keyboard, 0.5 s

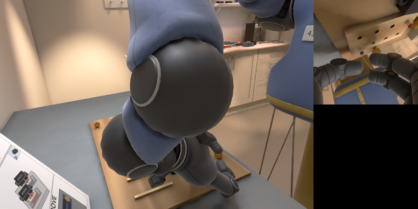R 116 273 357, 57 57 59, -38 -46 80, 8, tips 0 -16 159, 15 14 160, -15 14 160. Camera 319, -2 36 93, 100 6 0

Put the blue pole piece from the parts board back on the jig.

> a1 r6 w3 k16 q15 j12
